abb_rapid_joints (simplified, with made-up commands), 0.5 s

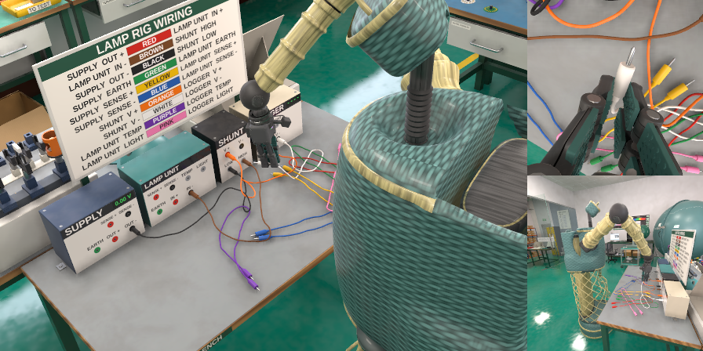R joints 127 40 25 115 -71 -52 29, 633 -301 905, -11 -4 -99, 35 -94 0, 13. Torso joints 700. Base. Camera -321 911 2064, 50 -61 -62, -81 -58 -8
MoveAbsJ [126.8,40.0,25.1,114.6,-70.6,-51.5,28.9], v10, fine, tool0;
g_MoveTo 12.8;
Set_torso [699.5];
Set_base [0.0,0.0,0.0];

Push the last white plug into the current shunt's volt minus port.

MoveAbsJ [124.9,39.4,24.0,106.4,-62.6,-49.6,48.7], v150, fine, tool0;
g_MoveTo 0.4;
